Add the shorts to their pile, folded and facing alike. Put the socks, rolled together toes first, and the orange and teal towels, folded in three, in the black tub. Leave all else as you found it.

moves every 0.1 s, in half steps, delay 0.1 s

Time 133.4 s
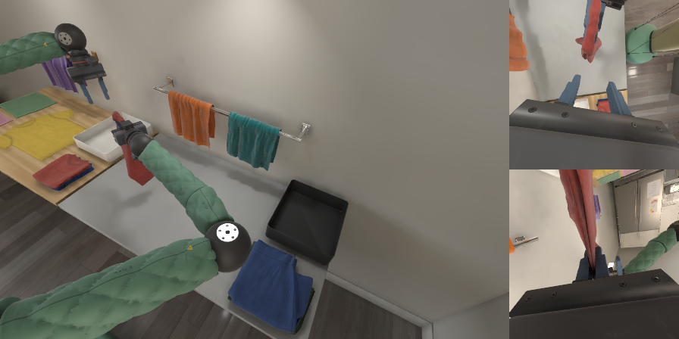C544 R376647453432509572427500431006e494633315 L358631463519596478427499431049e232614436

hold
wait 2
L501496496
L503496494
hold
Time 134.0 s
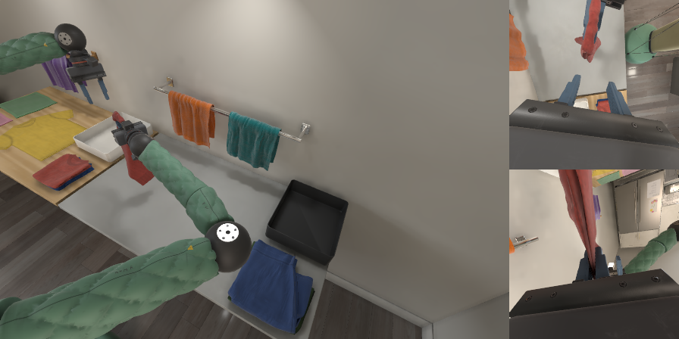C544 R376647453432509572427500431006e494633316 L358631463519596478427499431049e232614436

hold
hold
hold
L497502494497496497500
L496510490496492493503
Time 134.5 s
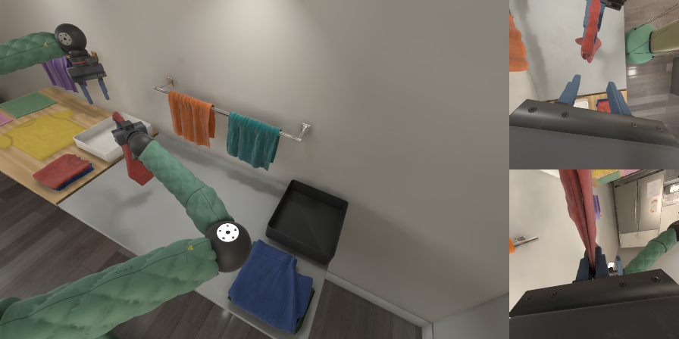C544 R376647453432509572427500431006e494633316 L358631463519596478427499431049e232614436

L490520487495488489500
L488528484493484484504
L485536481490480481500
L486540480491476479500
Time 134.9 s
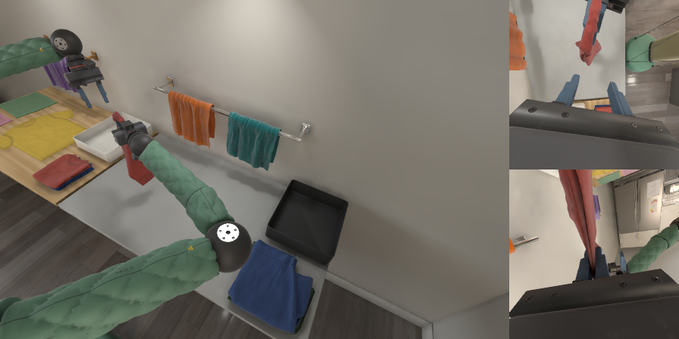C544 R376647453432509572427500431006e494633316 L357635461528593476433501426053e225618435

L488544479489474477500
L486544477489474477503
L488544476489476477500
L489544477489476477500
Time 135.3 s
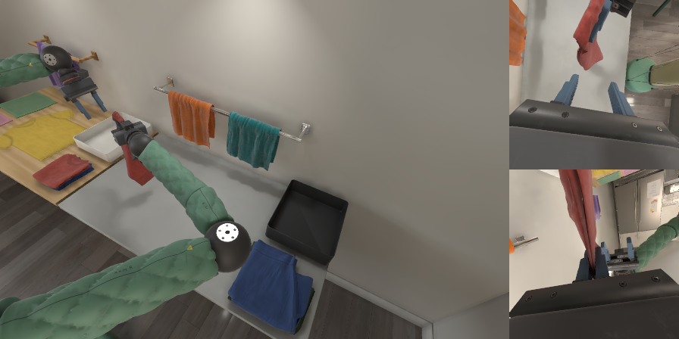C544 R376647453432509572427500431006e494633316 L354645457546585476448505415056e212628430

L489544477489476477500e448538472
L489546477489474477500e450532471
L489544477489474477500
L491546476489476477504
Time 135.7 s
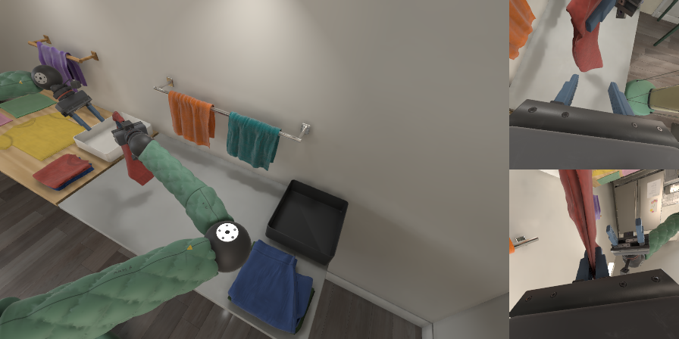C544 R376647453432509572427500431006e494633316 L351654453563575480465505407056e198635423

L492544477489476477500
L492546477489476477505
L492548477492476477500
L493548476496476476500
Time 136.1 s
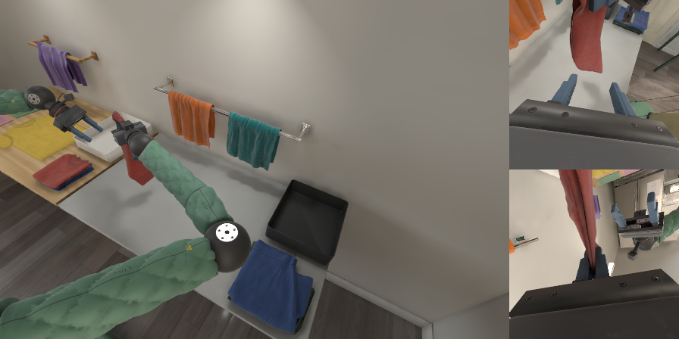C544 R376647453432509572427500431006e494633316 L349664449577562487482502402061e187641415

L498552472500474477500
L502552470503474477503
L508546468505476479500
L511544468505478482500
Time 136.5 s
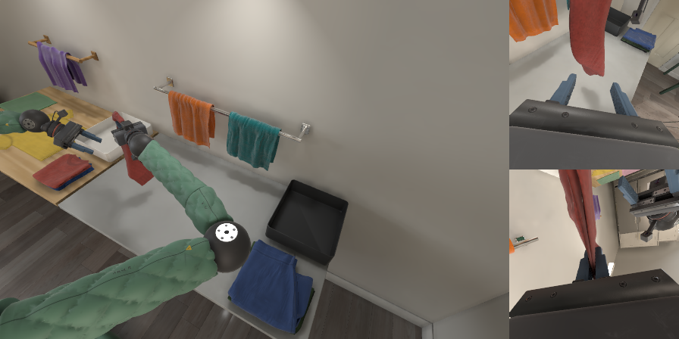C544 R376647453432509572427500431006e494632315 L349675444588548502501503400064e179645408

L513538471505482485500
L513532473504486487500
L510526476503488489500
L510524479503488489500
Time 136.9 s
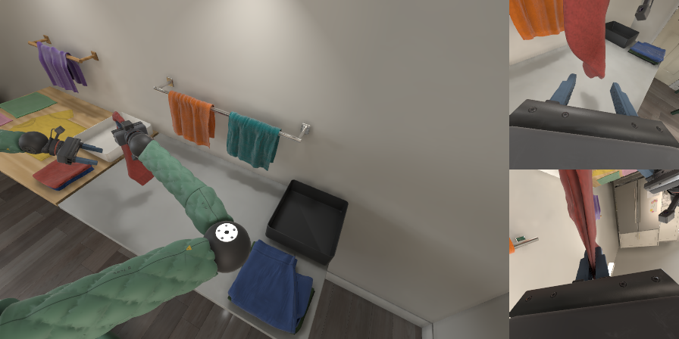C544 R376647453432509572427500431006e494632316 L350683439591538514514504401064e177651405

L512524478503488489503e513568488
L513524476504488490500e514572486
L513522479504488490500e516578482
L515526478503488489500
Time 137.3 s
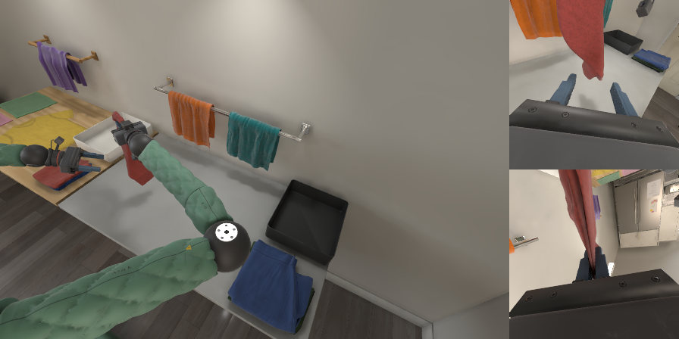C544 R376647453432509572427500431006e494632316 L353689435592530523523505403064e178664401

L515524478503488489500
L516524479503488489500
L515520480503488489500e531620445
L515520480503488489500e537636429
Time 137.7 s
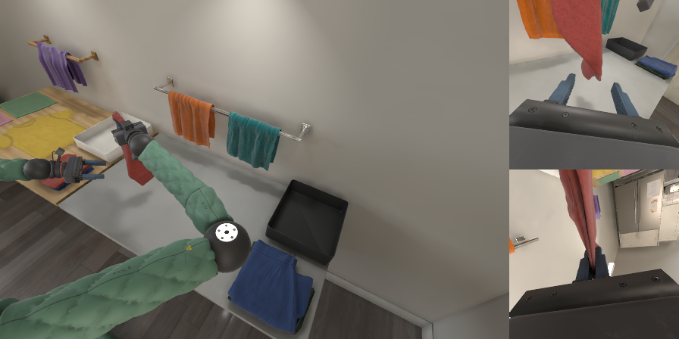C544 R376647453432509572427500431006e494632316 L356695431592522532531505405067e180683394

L515520480503488489500e544640416
L514520483503488489503e553638408
L516520482503488489500e564642391
L517524481503486489500e582650371
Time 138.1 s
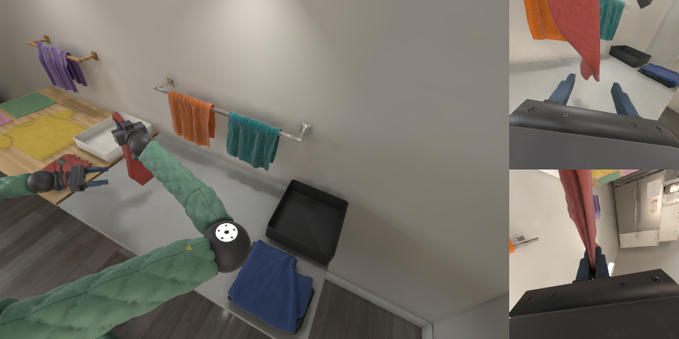C544 R376647453432509572427500431006e494632316 L358699428591516538538504408067e188711376

L519524482503484486500e595642359
L520522483503484486500e603626356
L520522483506484486500e615612351
L522520485506484486500e617594357
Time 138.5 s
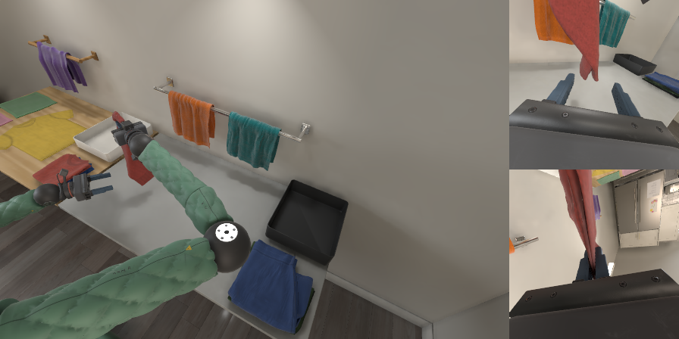C544 R376647453432509572427500431006e493632316 L362705424587506548548501413070e204739348

L521520488507482485500e620576362
L526520492510480485500e627562367
L528524495513480485500e633548370
L534524501517478483500e635536384
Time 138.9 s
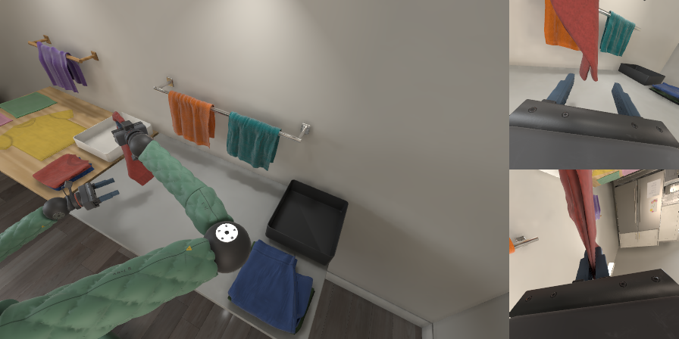C544 R376647453432509572427500431006e493632316 L367710422581494559559501419070e228755317

L539526506519476482500e636524402
L545526512519476482500e632514426
L548522518519476479500
L542516521517478481500
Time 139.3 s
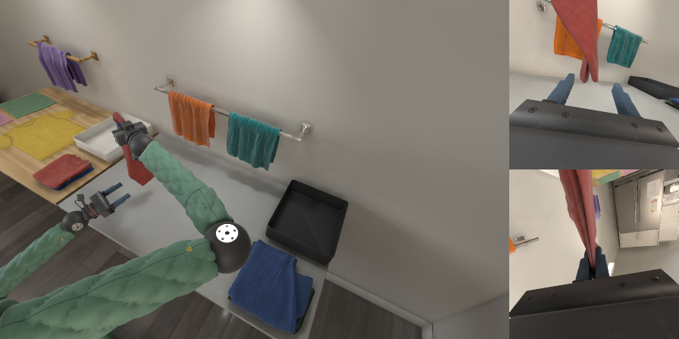C544 R376647453432509572427500431006e493632316 L374715423570479568570502428070e254761296

L538514519514480483500e582500499
L529508516512484489500e558500511
L522506512509488492500
L511502506
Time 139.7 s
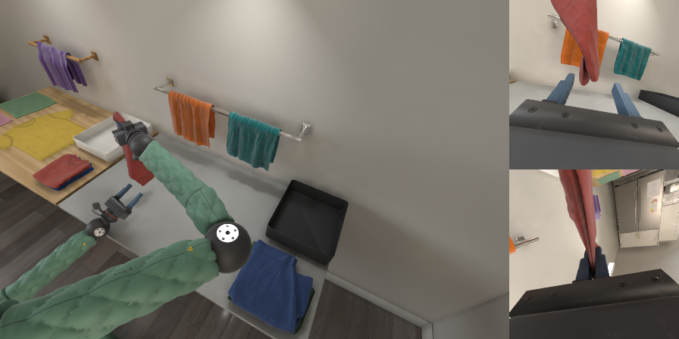C544 R376647453432509572427500431006e493632316 L384719427555462575581500441070e270761293

hold
hold
hold
hold
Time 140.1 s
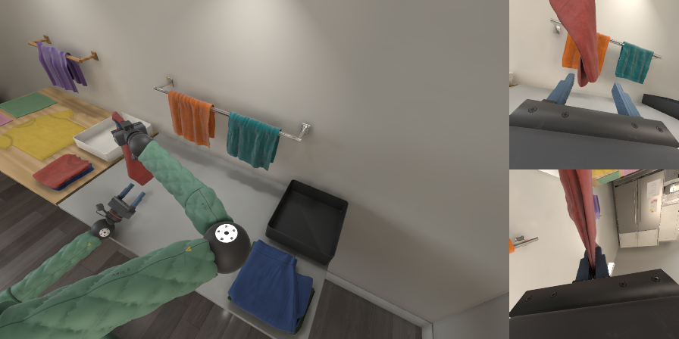C544 R376647453432509572427500431006e493632316 L385719428552459575582500443070e273761294

hold
hold
hold
Le497502511
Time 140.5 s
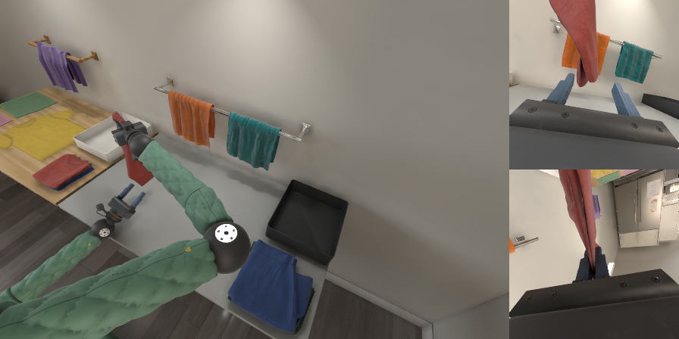C544 R376647453432509572427500431006e493632316 L385719428552459575582500443070e273761294

Le488502520
Le483502525
Le480502528
Le477502531
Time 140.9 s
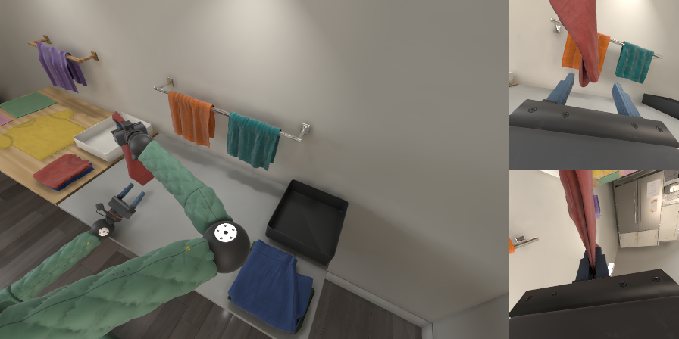C544 R376647453432509572427500431006e493632317 L385719429552459575582500443070e270761297

Le475502532
Le474502536
Le470502540
Le468500545
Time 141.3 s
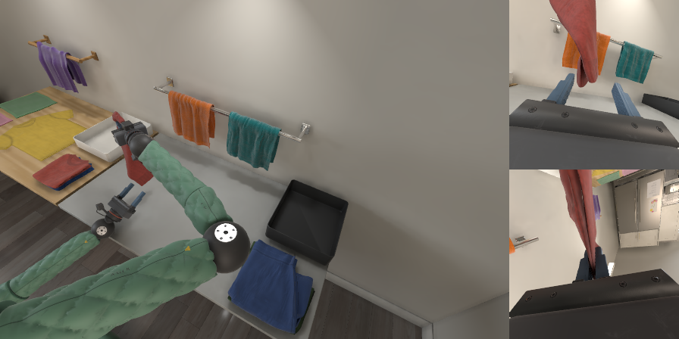C544 R376647453432509572427500431006e493632316 L385719429552459575582500443070e265761303

Le465498547
Le464496554
Le461494560
Le459490564
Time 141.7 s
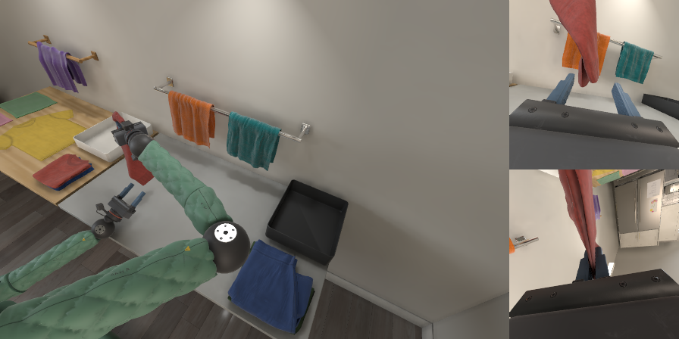C544 R376647453432509572427500431006e493632316 L385719429552459575582500443070e257761313

Le459488570
L500504497e462486570
R499490499 L500498497e478490546
R499480499 L500488497
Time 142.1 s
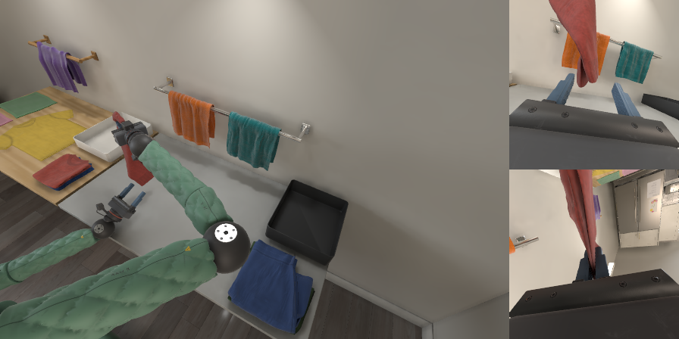C544 R376647453432509572427500431006e493632316 L385719429552459575582500443070e248759326

R497466497 L500470497
R496456496 L496454499
R494446494 L496448499
R493442496 L496444499
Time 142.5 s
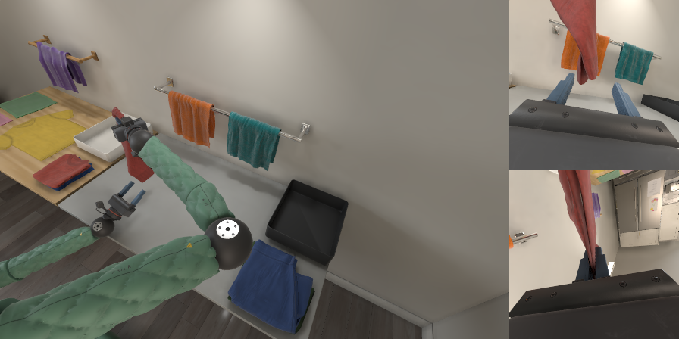C544 R377642453432509573427500431006e494627316 L386714429553460575582500443070e249759326

R496442499 L497442500
R496446501 L496446501
R497446500 L499450501
R497454500 L499454501
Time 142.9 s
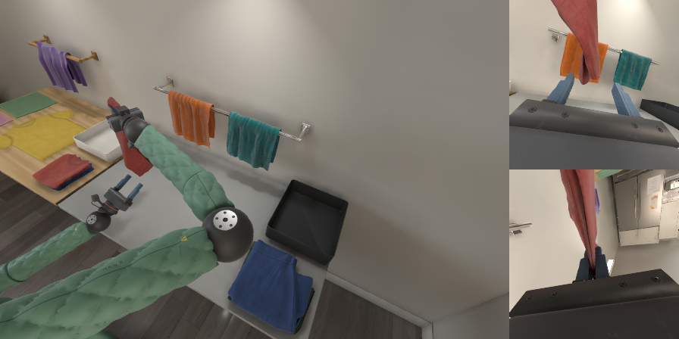C544 R377631453432509572427500431006e493616316 L385705429553460575582500443070e255760321

R496464499 L497464500
R494474500 L497474500
R494486500 L497486500499500499500
R496494499
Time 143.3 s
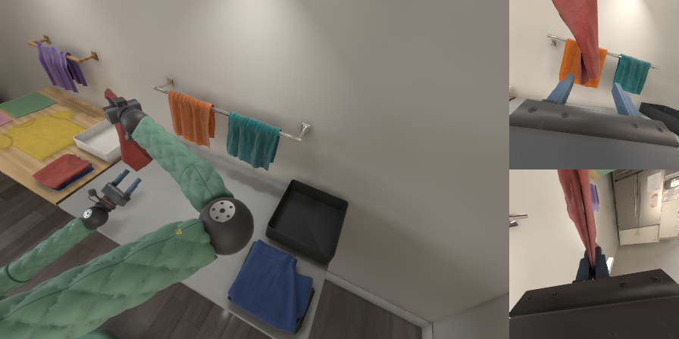C544 R377623453432509572427500431006e492608315 L385696429553460575582500443070e260761319

L496498499
hold
hold
hold
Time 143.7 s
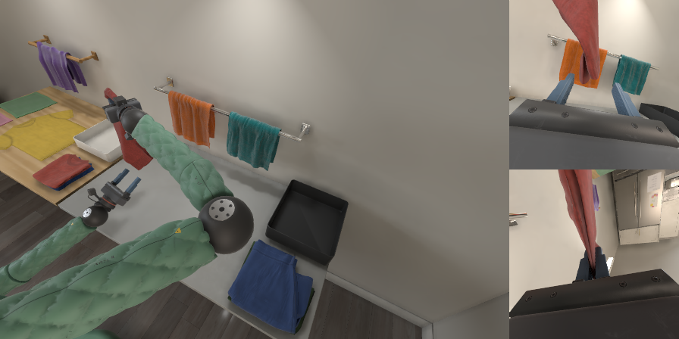C544 R377622453432509572427500431006e492607315 L385696429552460575582500443070e260761319

R494498500 L496498501
R494500500
R494500500 L496498501
hold
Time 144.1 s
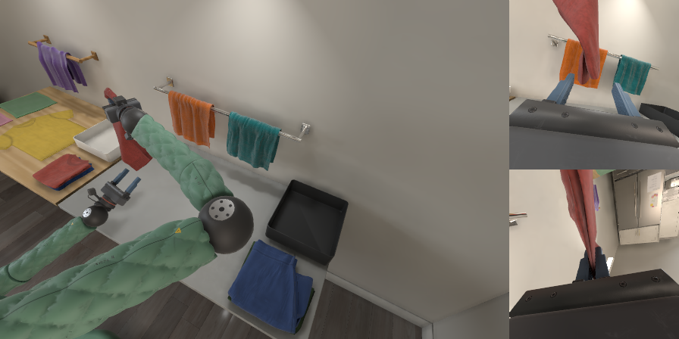C544 R376622453432509572427500431006e492607316 L385696429552460575582500443070e260761319

hold
hold
hold
hold
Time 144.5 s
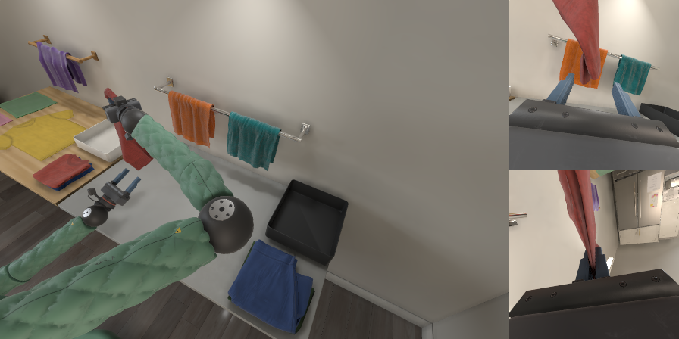C544 R376622453432509572427500431006e492607316 L385696430552460575582500443070e260761319

hold
hold
hold
hold
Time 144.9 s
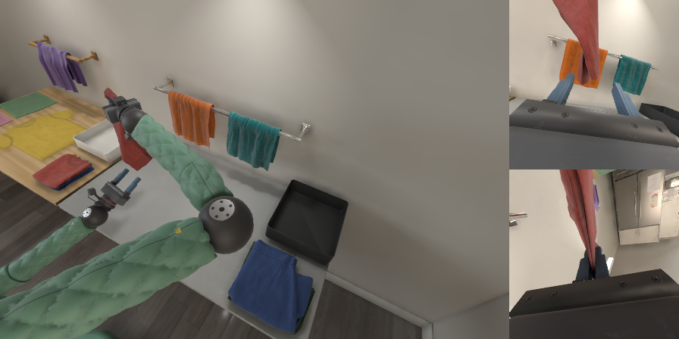C544 R376622453432509572427500431006e492607316 L385696430552460575582500443070e260761319

hold
hold
hold
hold
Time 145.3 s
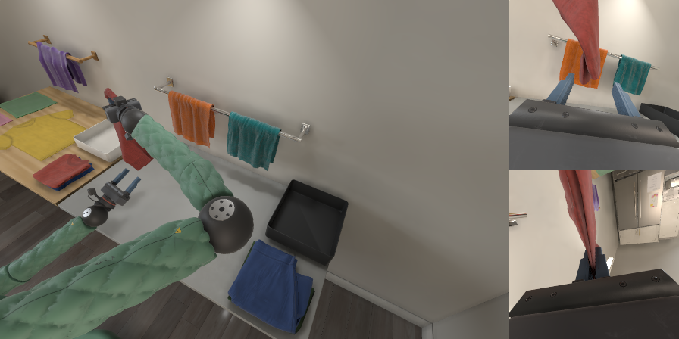C544 R376622453432509572427500431006e492607316 L385696430552460575582500443070e260761319

Le500498514
Le478494543
Le458488574
Le450482590
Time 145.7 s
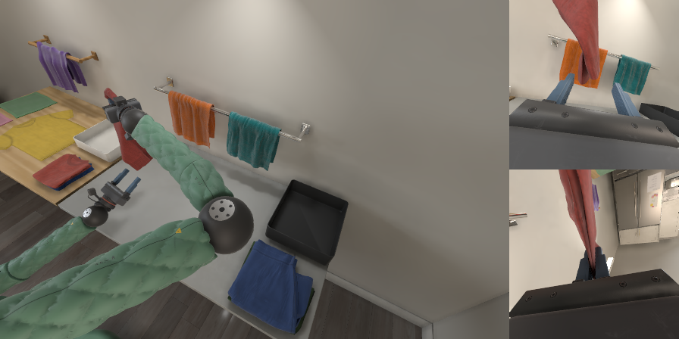C544 R377622453432509572427500431006e492607316 L385696429552460575582500443070e258760322

Le452476591
Le454472591
Le459470590
Le464468590
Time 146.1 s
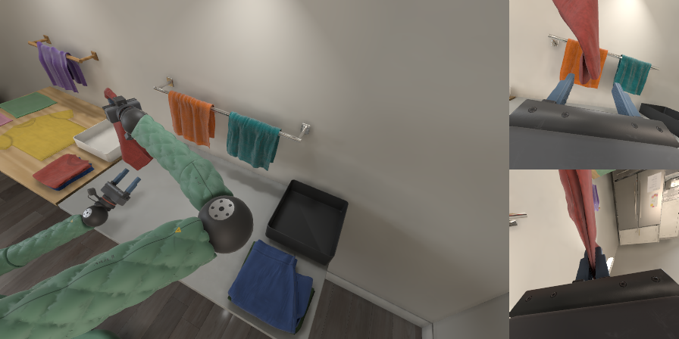C544 R376622454432509572427500431006e492607316 L385696430552460575582499443070e247756339

Le467464590
Le469460589
Le474456586
Le477456583
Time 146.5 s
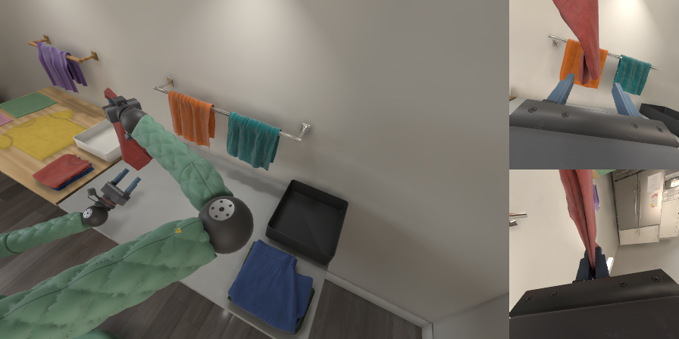C544 R376622454432509572427500431006e492607315 L385696430552460575582500443070e238749356

Le481454582
Le484452582
R497496497501500501500 Le489450578
Le491450575
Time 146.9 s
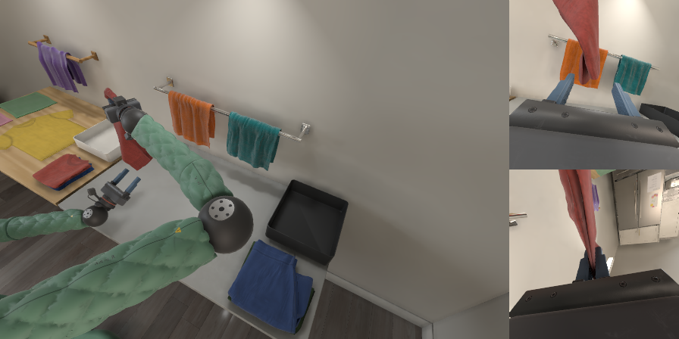C544 R376622454432509572427500431006e492608315 L385696430552460575582499443070e233739372

Le496448571
Le500448569
Le502444568
Le503444567
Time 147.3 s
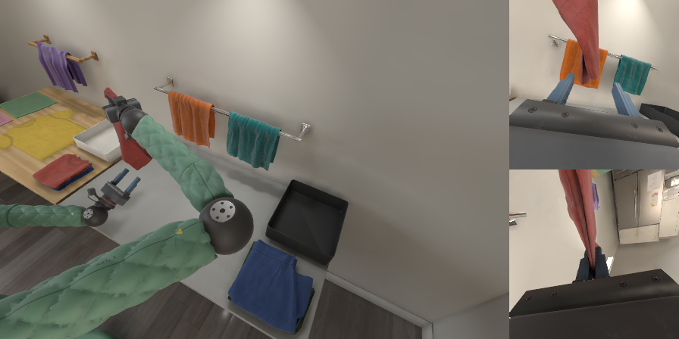C544 R376622454432508572427500431006e493609315 L385696430552460575582499443070e231729386

Le507444562
Le510444562
Le513444560
Le516444557
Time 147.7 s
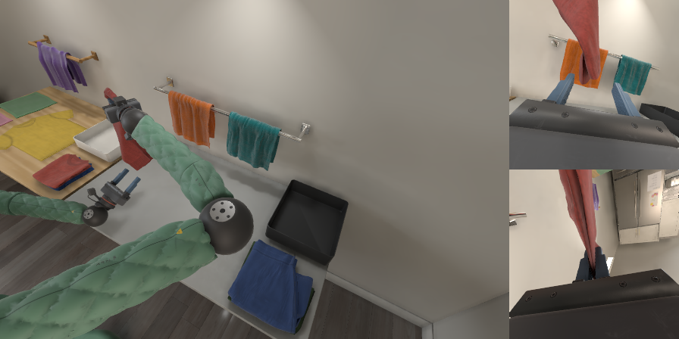C544 R376622454432508572427500431006e493609315 L385696430552460575582499443070e231717399

Le517442553
Le519442551
Le522442549
Le523444547
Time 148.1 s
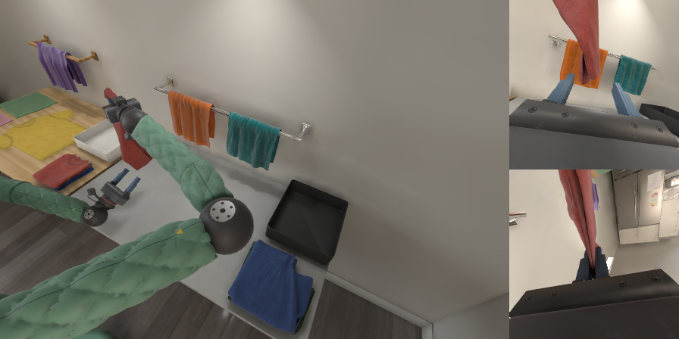C544 R376622454432508572427500431006e493609315 L385696430552460575582499443070e233705410

Le525442546
R497498497 Le529440544
Le529440542
Le533440540
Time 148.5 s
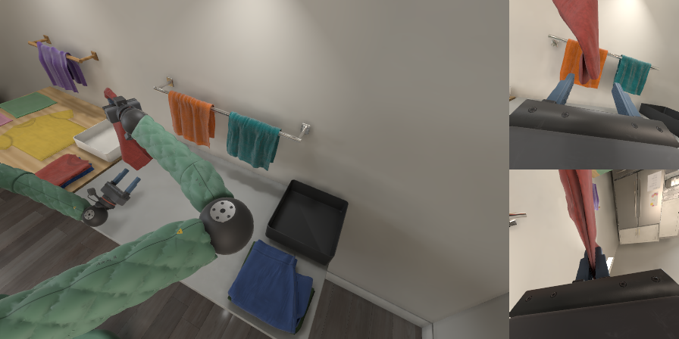C544 R376622454432508572427500431006e493609315 L385696430552460575582499443070e237693419

Le533440537
Le536440535
Le539440532
Le542440532
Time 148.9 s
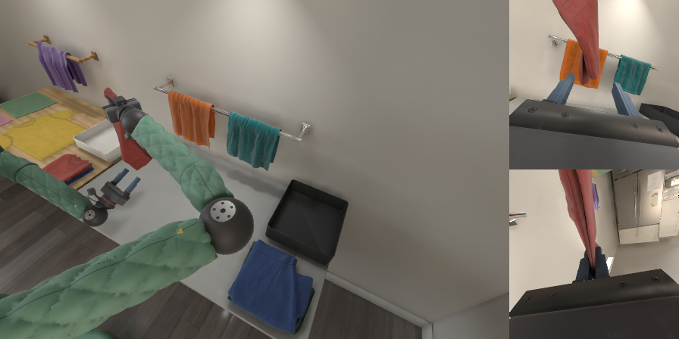C544 R376622454432508572427500431006e493609315 L385696430552460575582500443070e242680427

Le543438531
Le546438528
Le548440524
hold
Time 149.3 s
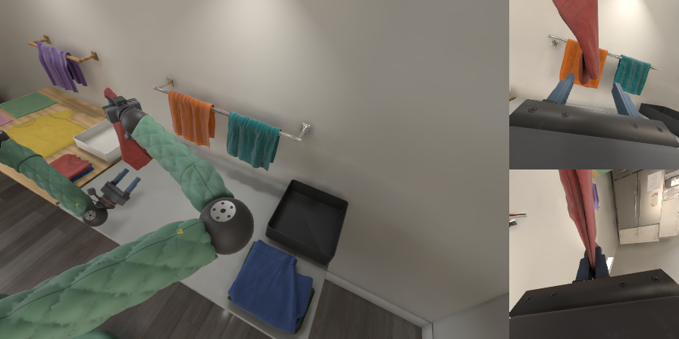C544 R376622454432508572427500431006e493609315 L385696430552460575582500443070e250667434

Le517484506
hold
hold
hold
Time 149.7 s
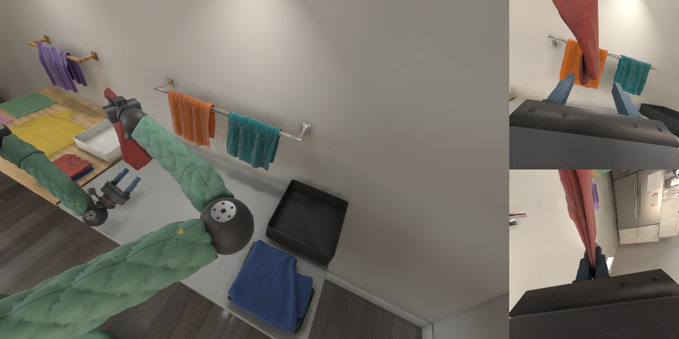C544 R376622454432508572427500431006e493609315 L385696430552460575582500443070e254661436

hold
L503494503
L507490510
L512484519
L515478524
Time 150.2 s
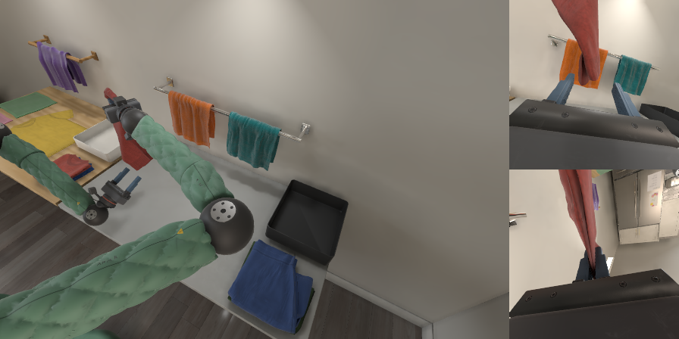C544 R376622454432508572427500431006e493609315 L386695431552460575582500443070e254661436

L519472531
L522470537e514480506
L523470539503498500500e517482506
L523472539e517482506
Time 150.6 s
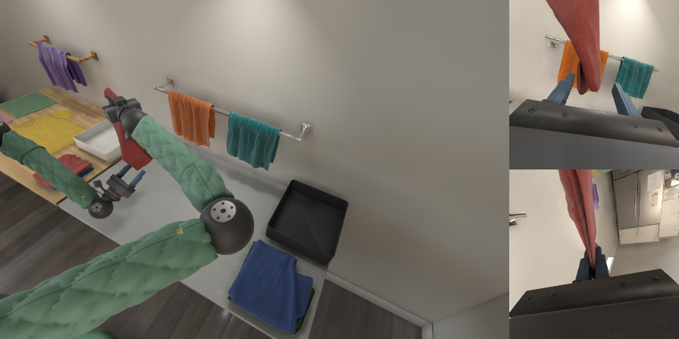C544 R376622454432508572427500431006e493609315 L390691437552460575582500443070e255658437

L522474534
L518474530
L512480521
L508486514
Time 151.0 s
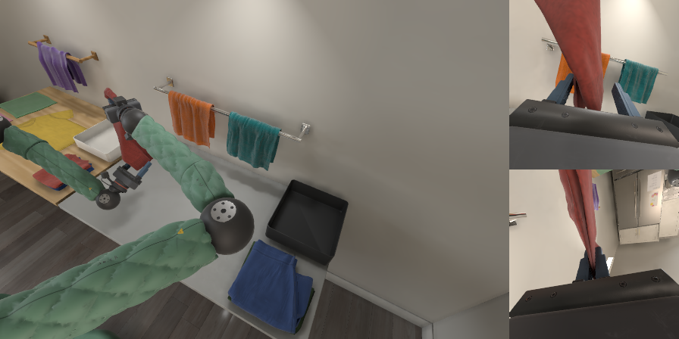C544 R376622454432508572427500431006e493609315 L395686445552459575582500443070e257654438

L504492507
hold
hold
hold
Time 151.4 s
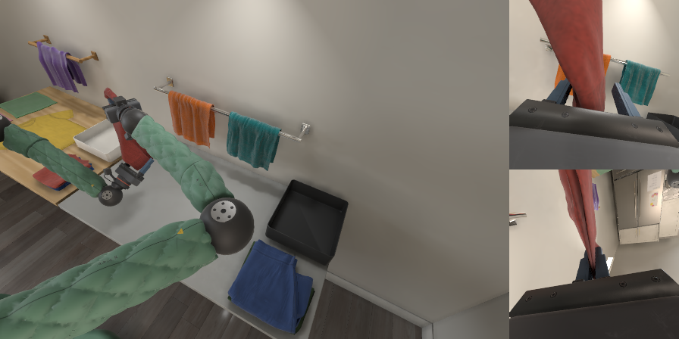C544 R376622454432508572427500431006e493609315 L396684447552459575582500443070e257653438

hold
hold
L499496496
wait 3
L500498497500500500463
hold
hold
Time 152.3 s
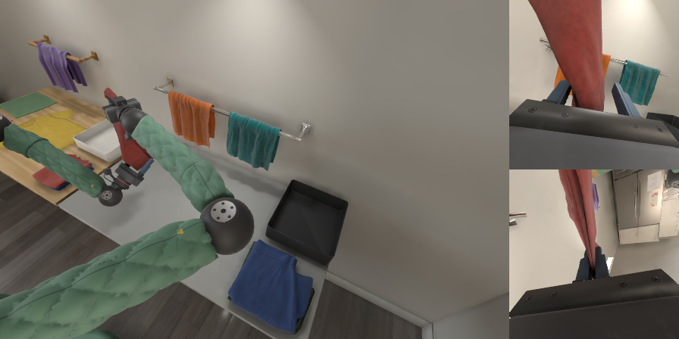C544 R376622454432508572427500431006e493609315 L396684447552459575582500443070e258654438

hold
hold
hold
L499496499500500500467
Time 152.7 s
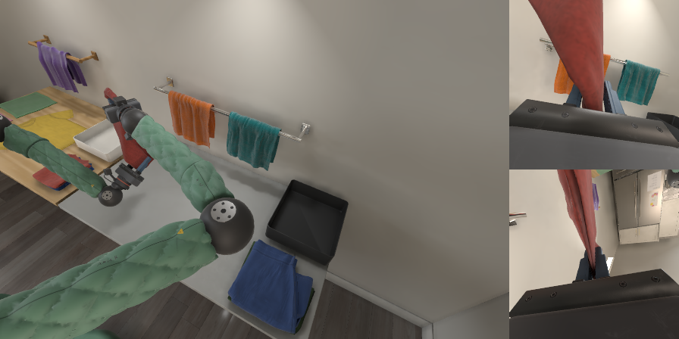C544 R376622454432508572427500431006e493609315 L396684447552459575583500443033e258654438

hold
hold
hold
hold
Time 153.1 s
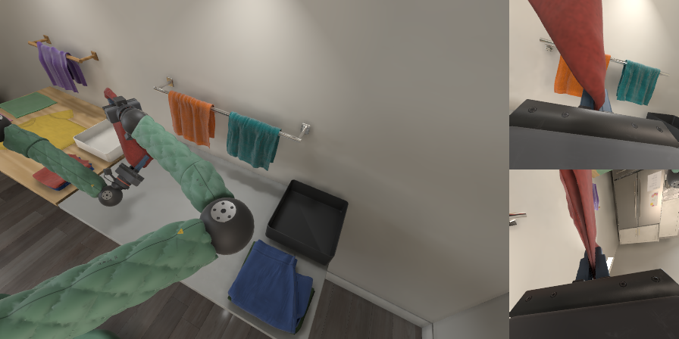C544 R376622454432508572427500431006e493609315 L396684447552459575583500444004e258654438

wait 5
L496496499500504500500
L494496500500510500500
L493496501500518500500e480480502
L493494501499524501500
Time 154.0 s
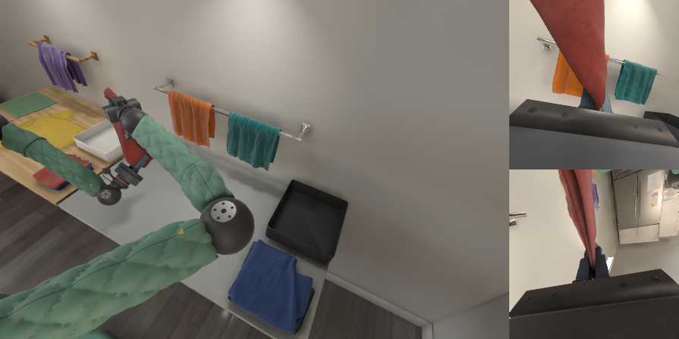C544 R376622454432508572427500431006e493609315 L396684447555460573580500440004e256653438

L492494500499528501500
L489494500499532501500
L489494503500534503500
L489492503501534501500e466468499
